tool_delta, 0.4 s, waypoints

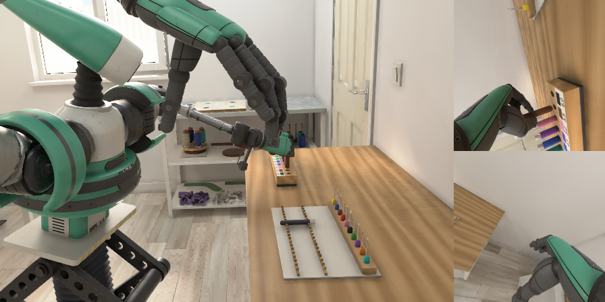R -13 87 410, 0 100 0, 97 0 -26, 96, tips 15 -12 123, 21 106 124, 4 106 125, -13 107 122, -28 104 102. L 192 419 1363, 39 49 78, -89 0 45, 3, tips 15 -34 124, 16 -59 125, 7 -45 62, -10 -42 56, -22 -41 51. Base. Camera 522, -1 28 96, 100 5 0

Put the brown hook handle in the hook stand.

R500500501 L502500501500500500497t502491498i501508498m500500500r499499499l500500500 B500500500
